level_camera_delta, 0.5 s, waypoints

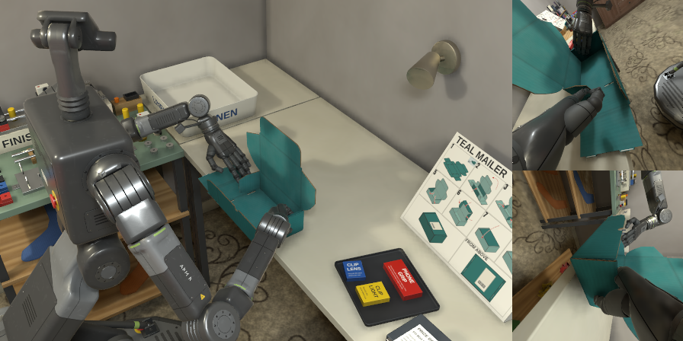R 71 1111 1188, 60 71 37, -53 0 85, 3, tips 13 54 121, 21 72 125, 4 72 125, -13 72 121, -27 72 109. L -141 1113 1481, -5 100 5, -74 -7 67, 42, tips 55 -91 68, 29 -143 98, 4 -153 102, -18 -145 97, -38 -123 85. Base. Camera 1894, -1 60 80, 100 2 0

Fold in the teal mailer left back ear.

R499512498499500499497t510542465i499476492m500485495r501493498l501498500 L517483426512467519501t500500500i499499499m502499498r500500500 B500500500
